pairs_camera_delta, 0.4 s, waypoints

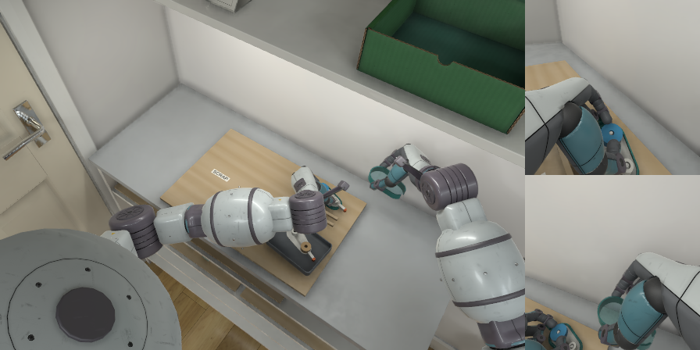R 307 -1 1056, -46 32 83, 47 -70 53, 32, tips 22 22 153, 22 93 154, 9 56 78. L 171 42 1186, 51 22 83, 53 68 -51, 18, tips 25 -31 134, 26 -83 136, 9 -56 78. Base. Camera 1008, 0 -59 -81

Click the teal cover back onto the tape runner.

R: position x=+0 y=+0 z=+0 grip=-15 thumb thumb_x=+3 thumb_y=+30 thumb_z=-7 index index_x=+5 index_y=-31 index_z=-8 middle middle_x=+0 middle_y=+0 middle_z=+0 | L: position x=+0 y=+0 z=+0 grip=+2 thumb thumb_x=+0 thumb_y=+2 thumb_z=+0 index index_x=+0 index_y=-1 index_z=+0 middle middle_x=+0 middle_y=+0 middle_z=+0 | base forward=+0 left=+0 turn_left=+0.0
